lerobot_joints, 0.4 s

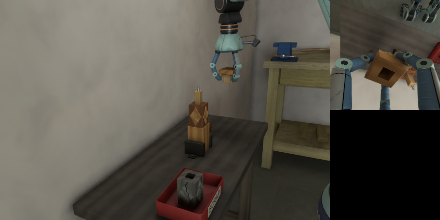R joints 49 11 96 8 67 -116, 304 -339 256, -2 0 -100, 42 91 -1, 50, tips 0 -33 146, 29 17 146, -28 16 146. Torso joints 168. Camera 233 638 469, 29 -90 -33, -95 -29 -5
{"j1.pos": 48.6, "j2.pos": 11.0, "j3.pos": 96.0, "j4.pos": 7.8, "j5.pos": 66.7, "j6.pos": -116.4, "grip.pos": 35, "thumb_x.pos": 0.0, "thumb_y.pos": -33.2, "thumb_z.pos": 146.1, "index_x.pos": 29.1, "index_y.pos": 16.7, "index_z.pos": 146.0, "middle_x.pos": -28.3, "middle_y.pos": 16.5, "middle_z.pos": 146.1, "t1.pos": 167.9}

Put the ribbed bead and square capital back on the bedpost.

{"j1.pos": 38.2, "j2.pos": 9.5, "j3.pos": 90.7, "j4.pos": 6.0, "j5.pos": 72.6, "j6.pos": -113.8, "grip.pos": 25, "thumb_x.pos": 0.0, "thumb_y.pos": -20.6, "thumb_z.pos": 142.1, "index_x.pos": 12.2, "index_y.pos": 6.5, "index_z.pos": 139.6, "middle_x.pos": -11.8, "middle_y.pos": 7.1, "middle_z.pos": 140.0, "t1.pos": 167.9}
